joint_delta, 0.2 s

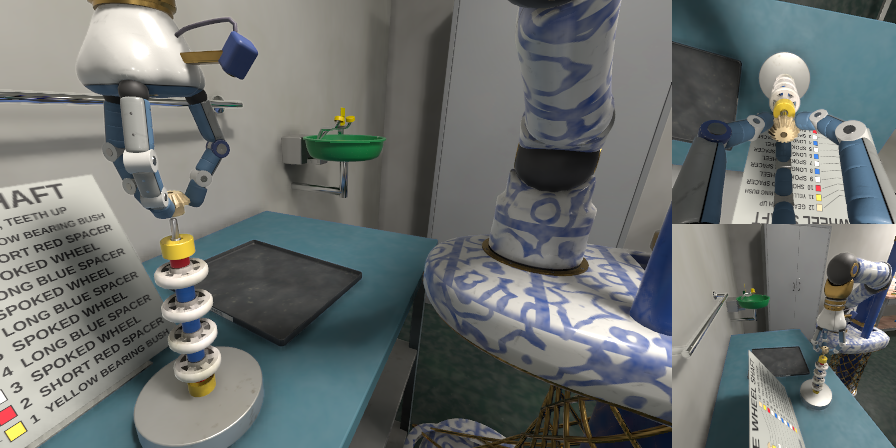R joints -83 54 -76 65 52 95 -48, 414 415 260, -1 -1 -100, 36 93 -1, 26, tips 0 -21 146, 19 11 145, -18 10 146. Torso joints 535. Base. Camera 147 603 338, 41 -85 -34, -90 -44 1

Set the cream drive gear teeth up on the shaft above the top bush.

R498500500504499497498485t500515493i483488490m517487490 B500500500
